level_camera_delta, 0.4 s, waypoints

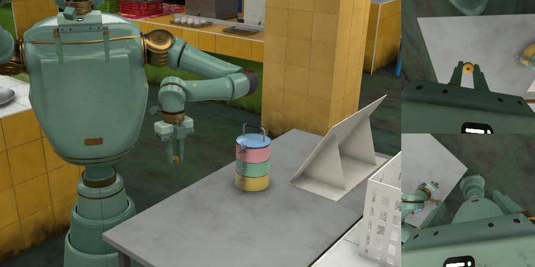R -317 333 1299, 0 100 0, -98 0 -19, 110. L -87 662 1356, 0 100 -1, 83 1 55, 23. Base. Camera 1661, -1 40 92, 100 1 0

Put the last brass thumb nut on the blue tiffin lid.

R500500500500500500500 L577487556501427501477 B500500500
